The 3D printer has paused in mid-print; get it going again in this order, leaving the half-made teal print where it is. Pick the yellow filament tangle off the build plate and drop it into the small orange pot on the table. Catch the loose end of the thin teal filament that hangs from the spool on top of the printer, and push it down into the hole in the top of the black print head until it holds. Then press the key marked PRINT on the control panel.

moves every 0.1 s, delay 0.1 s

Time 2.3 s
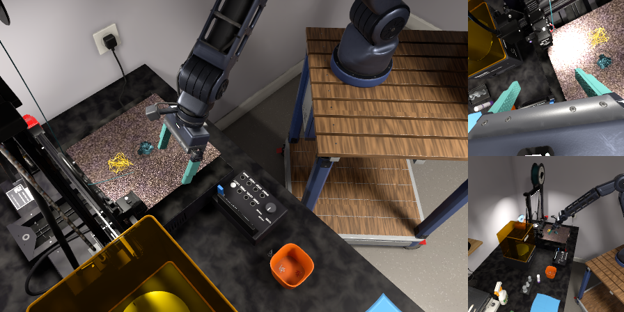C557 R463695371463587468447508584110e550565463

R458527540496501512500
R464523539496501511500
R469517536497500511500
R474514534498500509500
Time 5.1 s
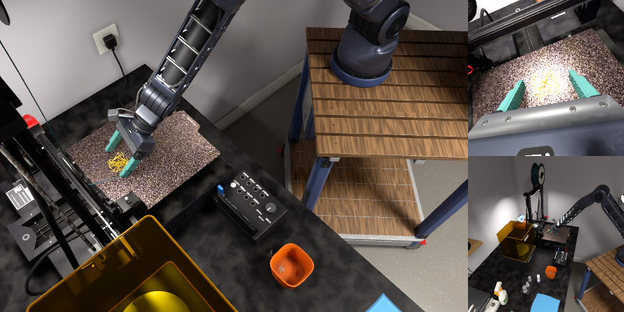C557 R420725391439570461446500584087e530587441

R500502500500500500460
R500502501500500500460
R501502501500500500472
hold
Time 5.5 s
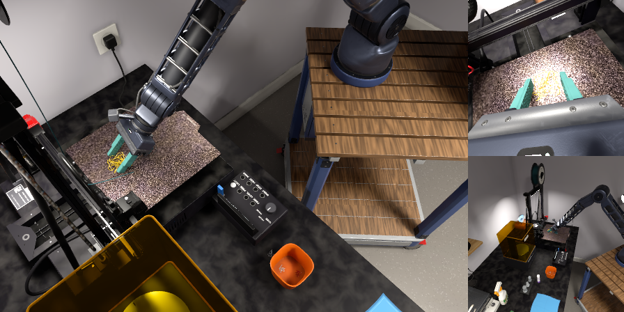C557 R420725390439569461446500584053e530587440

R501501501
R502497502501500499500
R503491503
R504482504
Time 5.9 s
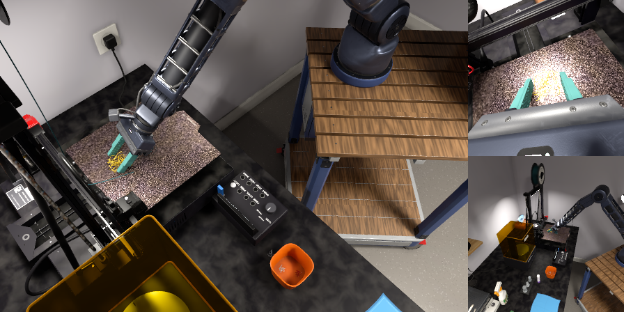C557 R420725391439569461446500584053e531587440

R505475505
R506471505
R506473505
R504481504
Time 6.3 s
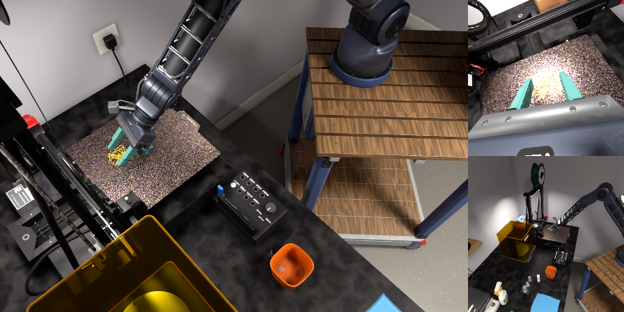C557 R422718392439570462446500584053e534582445

R502491502
hold
hold
hold
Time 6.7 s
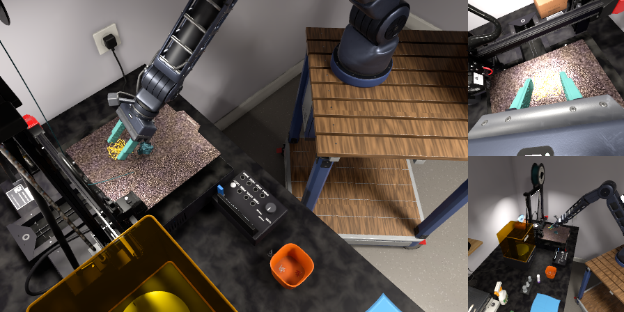C557 R423713393439570462446500584053e536579448

R513499495499498500500
R527498489499496501500
R545497482499494501500
R555497476499492501500
R560498472499491501500e532486488
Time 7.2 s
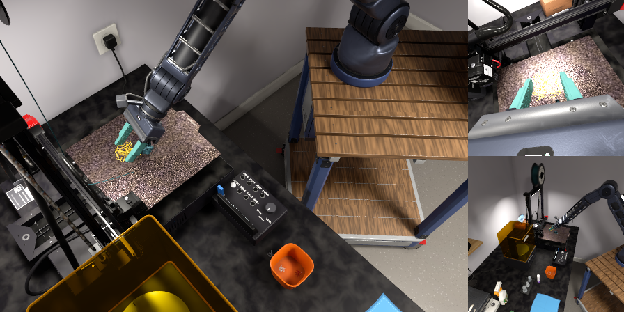C557 R431713390440569459443500582053e540577446

R561501469498491501500e530489487
R560504466498491502500e528492484
R560506464498491502500e527495481
R559507463498491501500e526497480
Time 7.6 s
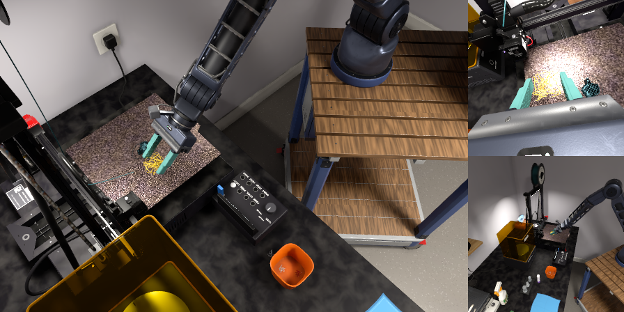C557 R451713380444567451435501576053e551573441

R558507463498491501500e525498481
R558508463498491501500
R558507462498491501500
R558507463499491501500
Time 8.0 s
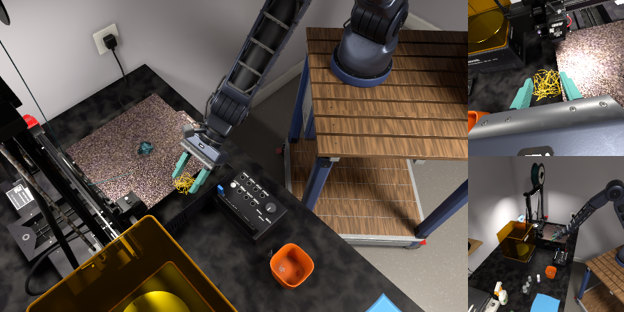C557 R472715366449565444427501568053e560572434

R558507463499491501500
R558508463498490502500
R558508462498490502500
R558508462498491501500
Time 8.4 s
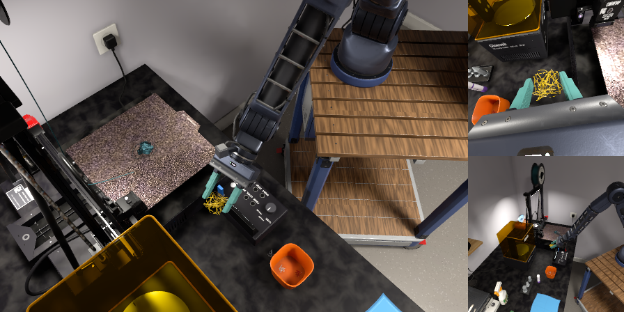C557 R492718353454563438420501560053e569572427

R558507463498491501500e522504483
R558509463498491501500e521506482
R557513464498491501500e522509477
R554521465499492501500e532517465
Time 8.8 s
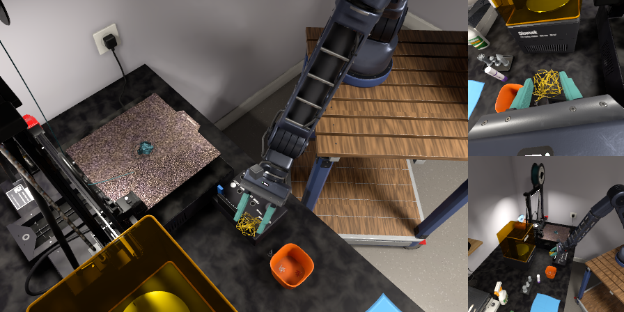C557 R512721340460561431414501551053e577574420

R550529469499493501500e543525454
R542534473499494501500e548532449
R534534479499495501500e548534451
R524528484499497501500e542530461
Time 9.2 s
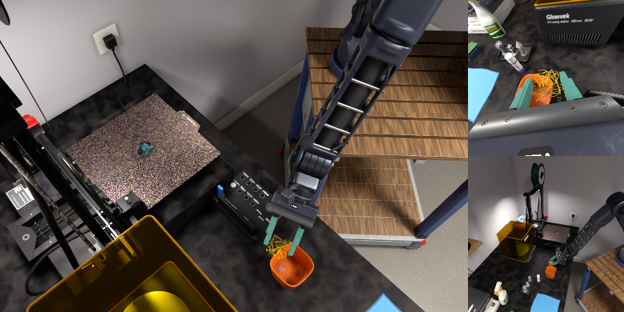C557 R530730329466560427410500543053e590581406

R517520490e534524472
R509511494e522514484
Re511507493
hold
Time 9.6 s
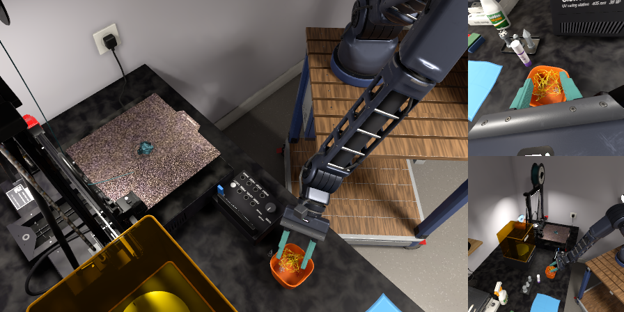C557 R537738324467559426408500540053e602590395

R500500500500499500500
hold
hold
hold
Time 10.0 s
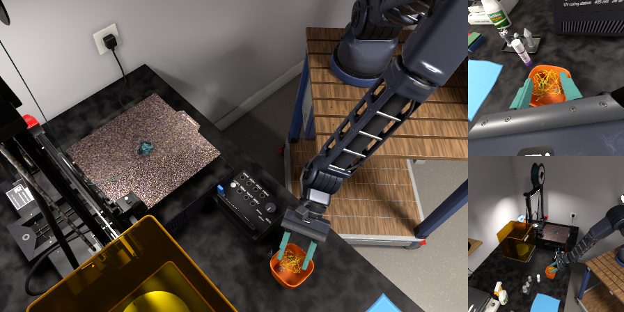C557 R537738324468559426408500540053e603591394

R500499501500500500520
hold
hold
R500500500
hold
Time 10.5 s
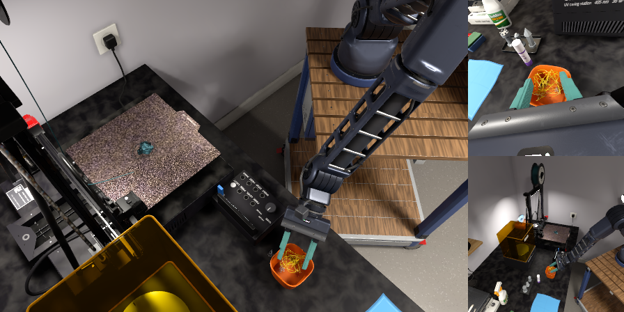C557 R537738324468559426408500539058e603590394

hold
hold
hold
hold
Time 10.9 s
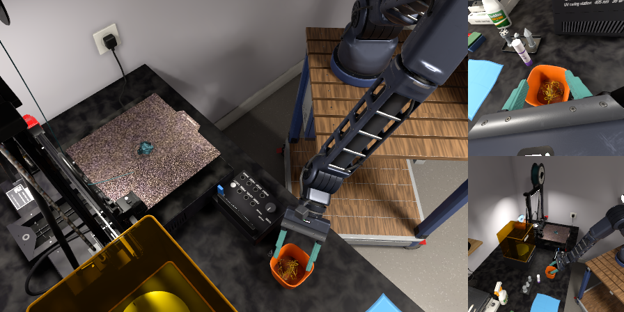C557 R537738324468559426408500539073e603590394

hold
hold
R497487501e512494505
R492473503e513485514
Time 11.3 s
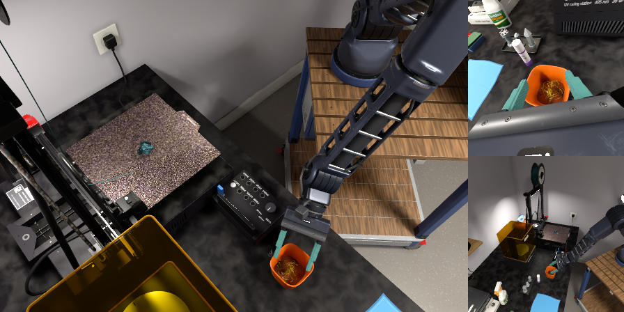C557 R537738324468559426408500539073e603590394

R484457506500502500500e506473527
R472451510500504500500
R460454515500507500500
R449462519501508500500
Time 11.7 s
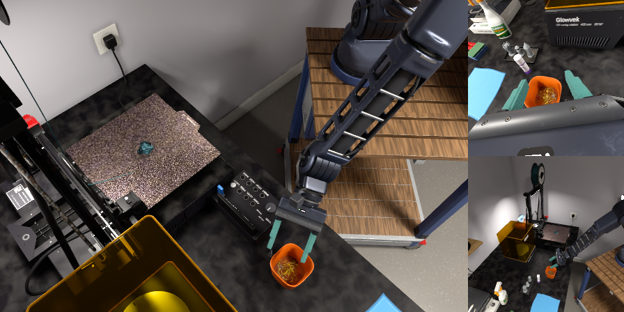C557 R530724326466559426409500542073e605583402

R443470521501510499500
R440472522501511499500
R440473522501511499500
R440472523501511500500
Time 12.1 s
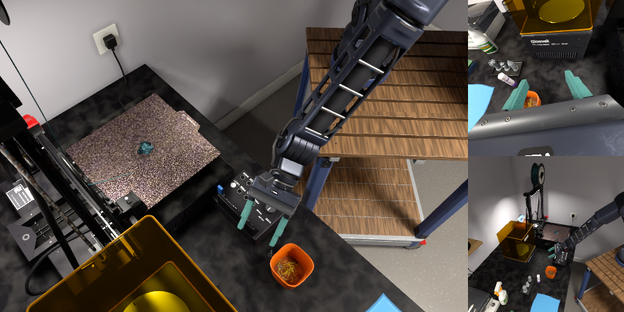C557 R511713334458560432415500552073e598576411

R441473523501511500500
R441472523500511500500
R441473523500511500500
R441473523500512500500
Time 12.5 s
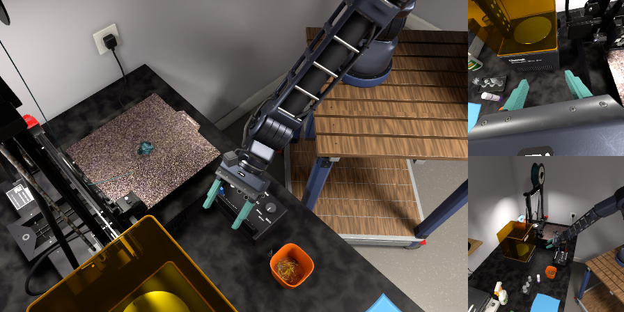C557 R490704342450561438422500563073e590572418

R443474522501511500500
R446475520501511499500
R454479518501509500500
R464483514500507500500
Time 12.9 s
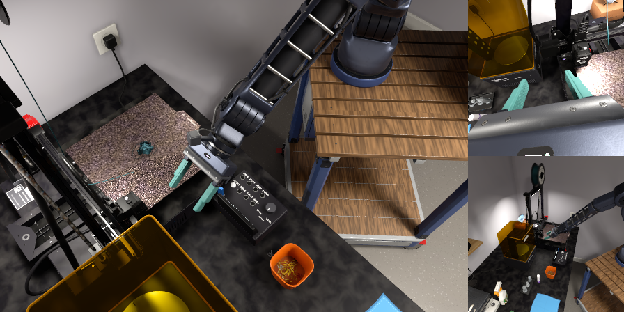C557 R471694350443561446431500573073e583570424

R478490509500504500500
hold
hold
R500499499
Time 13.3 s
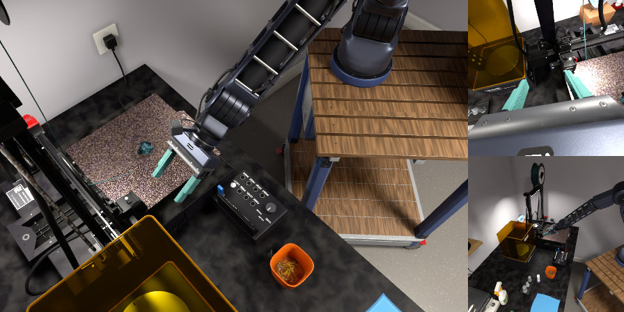C557 R463691353440561449435500576073e579569427

hold
R499499500501500500467
R495499502503501497500
R489497504504503494500
R485496506505504492500
R486496505505503492500
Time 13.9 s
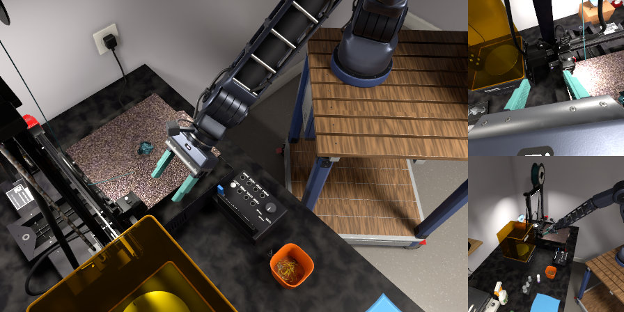C557 R462691353441564451436500577057e576569430

R487496505505503493500
R488495505504503494500
R488496505504503494500
R485495505505503493500e464503531
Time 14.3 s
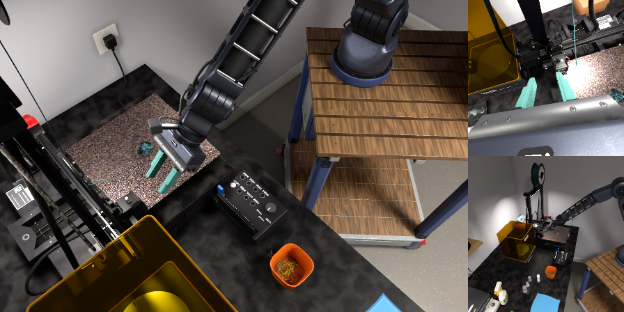C557 R457690355445572457439501579040e563567442

R482495507506504490500e461507530
R479494508508505488500e460510528
R476494510509506486500e456515525
R473495510510506485500e456519519
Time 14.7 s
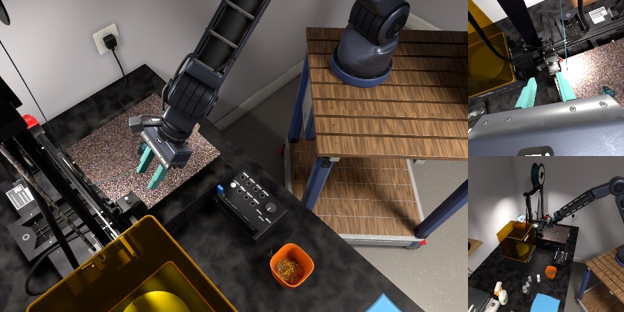C557 R451688357451580465443501582040e550569452

R470497511511507484500e458523511
R470500509510507484500
R472509504508505488500
R475519499505503493500
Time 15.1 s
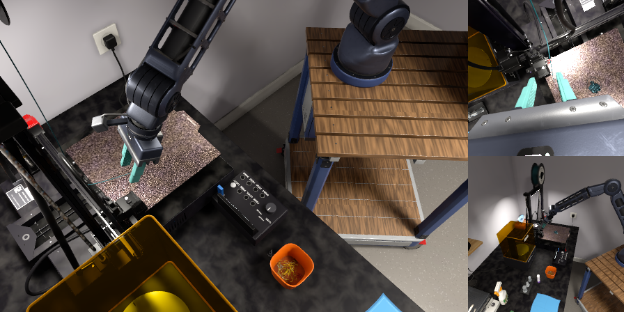C557 R441686361465591479450501587040e535576457

R482522495
R487518495
R494510496
hold
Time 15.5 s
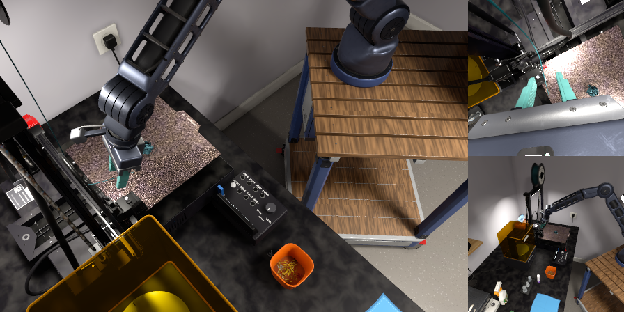C557 R434693360471594484453500588040e527584454

R500502500500500500500
R500500500
hold
R500499500500500500460
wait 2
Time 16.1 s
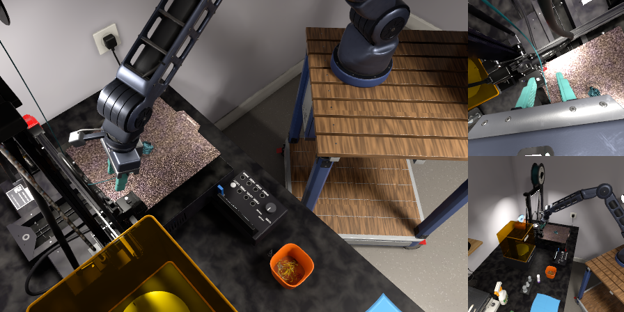C557 R433694360471594484453500588040e526585453

R500500500
hold
hold
hold
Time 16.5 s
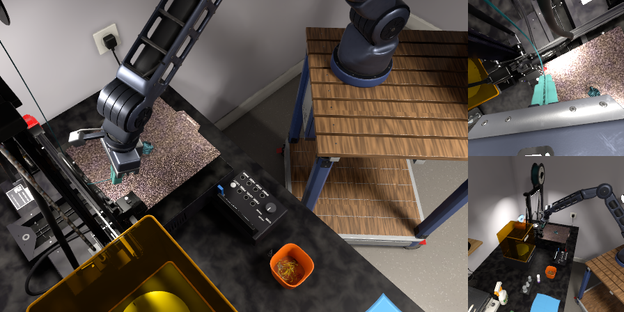C557 R433694360471594484453500588001e526585453

hold
R500500499497499503500
R500500498495498506500
R500500497491497511500
R500501496489496513500
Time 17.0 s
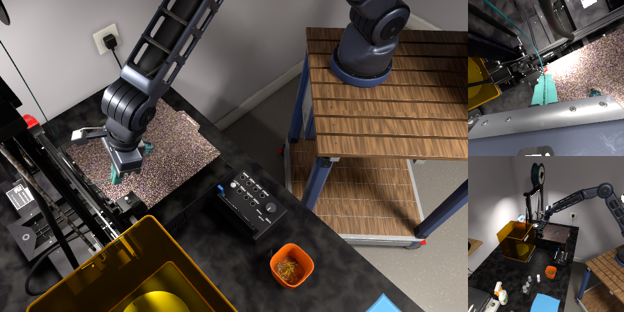C557 R433694359467592481452501588001e527584454

R500500496487495515500
R500500496486495516500
R501500496486495517500
R502501495486494516500
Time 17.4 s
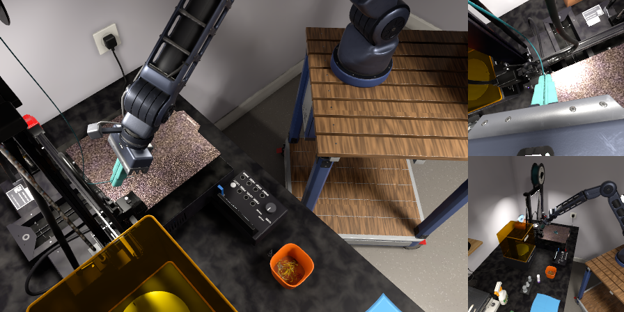C557 R433694358452581465446505584001e533579455

R502501495487494515500
R501500496487495515500e536497456
R501499496487495515500e536502451
R500498497487496516500e530507454
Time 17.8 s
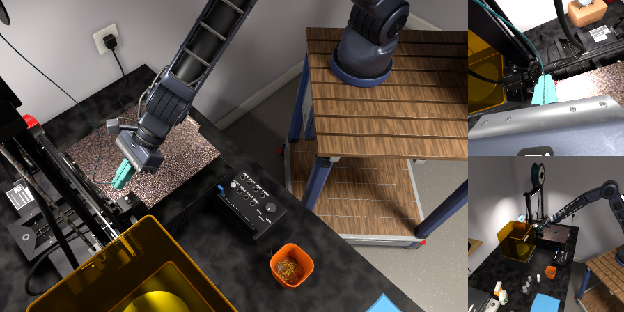C557 R434695356442564450440507579001e544576444

R500498496487495516500e521511459
R501499496486495517500e511513467
R501499496486495517500e502516473
R501500496486495517500e496517477
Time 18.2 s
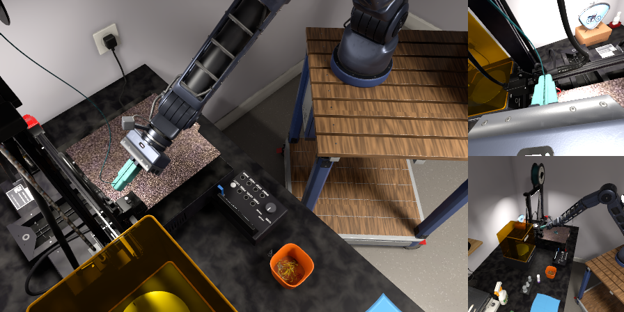C557 R434694355435543437433507574001e552579430

R501499496486495517500
R501500496486495516500
R502499496486495516500
R502500496486495516500
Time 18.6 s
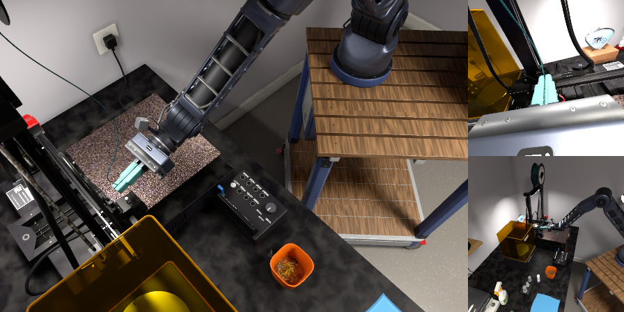C557 R434694354433519428428505569001e549585422

R502500497486495516500
R502501497487495515500
R502500498489496512500
R502500498492497510500
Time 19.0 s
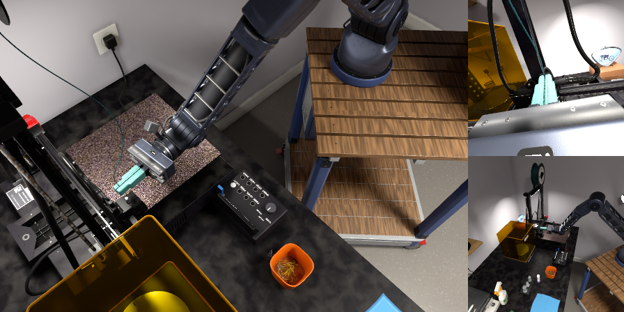C557 R435694352436495423423502564001e543594417

R501499499495498506500
hold
hold
hold
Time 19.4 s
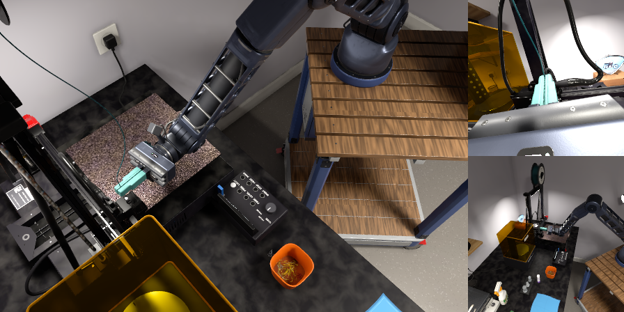C557 R435694352438486422422500562001e540598414

R499504500
R499508499
R500510499
R500509500
R500508500
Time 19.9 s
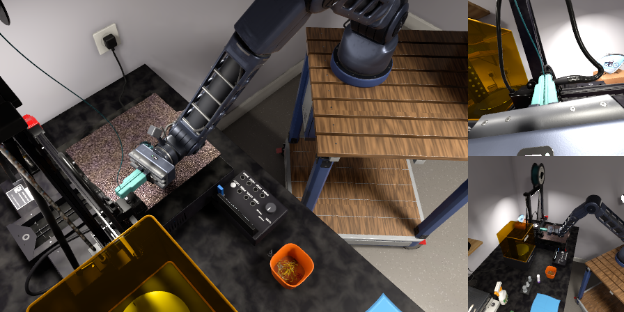C557 R435697352438486422422500562001e539600414

R500507500e501508490
R500506500e505509486
R501507500e506510485
R500509500500500500500e503510488
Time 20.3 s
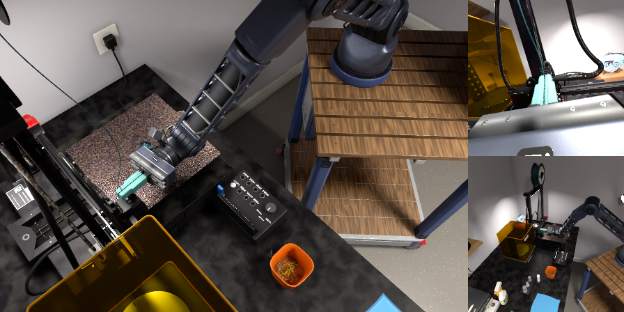C557 R435698352438486422422500562001e539602411

R500511500
R500510500
hold
hold
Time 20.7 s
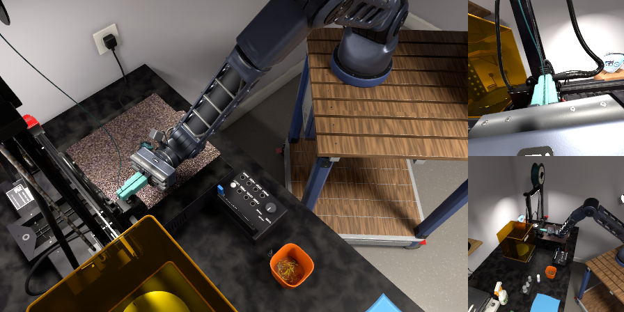C557 R435699352439484423422500562001e540604408

hold
R500505500
R500502500
R500499500
R500497500
hold
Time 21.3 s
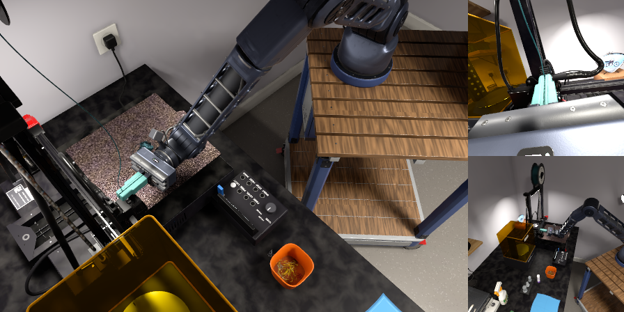C557 R435699352439485423422500562001e540604408

hold
hold
R500497500500500500512
hold
hold
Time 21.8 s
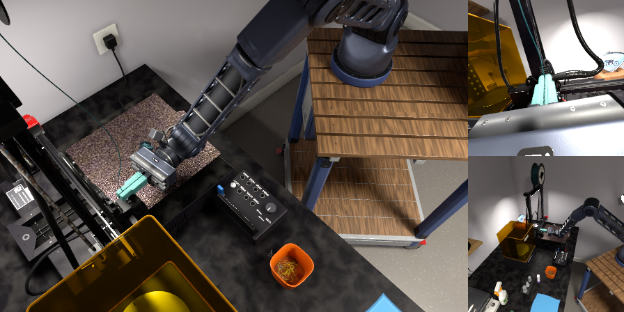C557 R435699352438486422422500562001e541603408

hold
hold
hold
R508498510502500498517
R517497520505500496500
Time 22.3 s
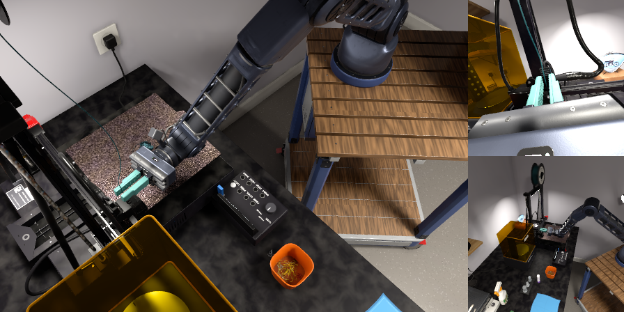C557 R435698352438486422422500562013e541603409

R530496531508500494500
R541498534511499492500
R553504530512499491500
R560510523513499490500
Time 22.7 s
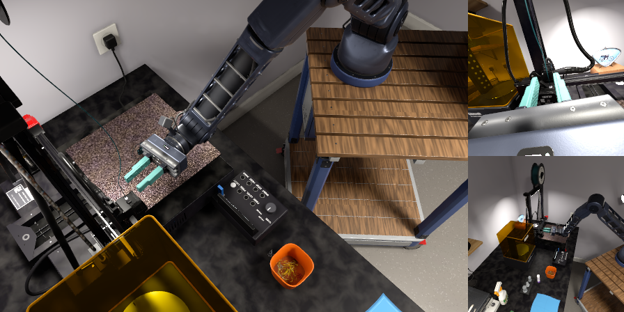C557 R444698360438496422422500562030e547594413

R564515515512500490500
R565517513512500491500
R566518511512500491500
R567518512513499491500
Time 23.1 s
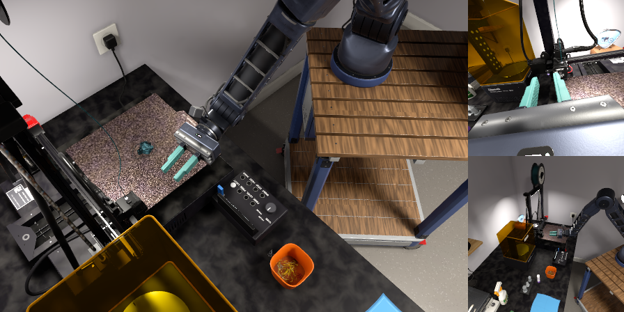C557 R465702367439514422421500562030e559582418

R567517511513499490500
R566517512512499490500
R566518512512500490500
R565520512512500491500
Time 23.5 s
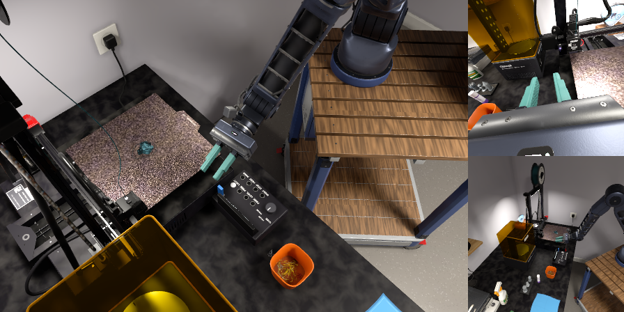C557 R488708371442532425421500561030e572574423

R562528512513499491500
R557536513513499491500
R548545512512499491500e522511474
R540549512511500491500e528523456
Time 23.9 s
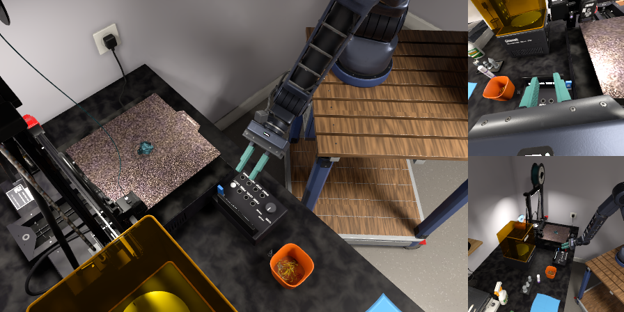C557 R510717375447549431421499561030e582570425

R530545509509500493500e530529450
R522536508507500495500e527527458
R513521504504500497500e517517474
R506510502
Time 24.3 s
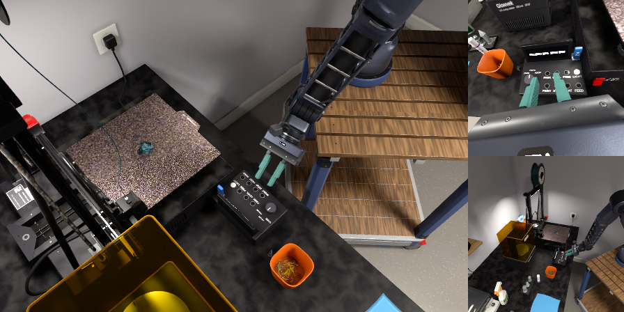C557 R522732379452561437420500561030e591578410

hold
hold
hold
R496504495500500500470
R493509489
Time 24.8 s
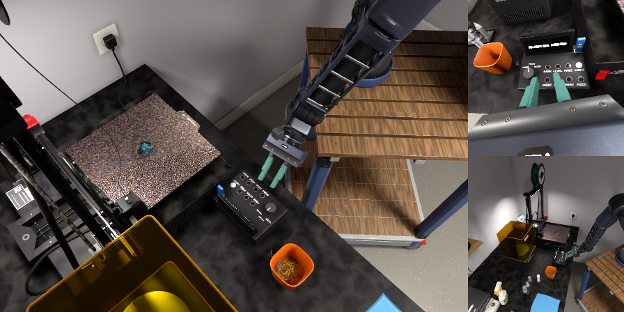C557 R524735379453563438420500561030e593580407

R492514487
R494515488
R496513492
R497511495
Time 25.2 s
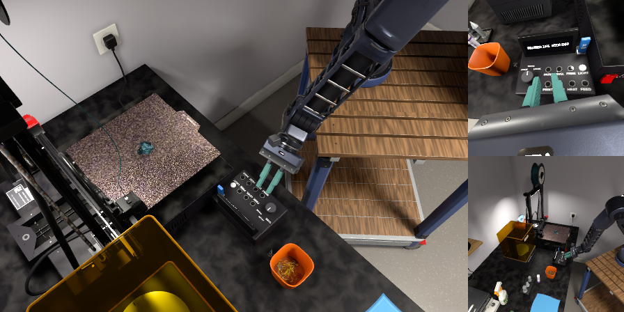C557 R521739376453563438420500561011e591584402

R499510498
R500511500
R500511500
R500510500
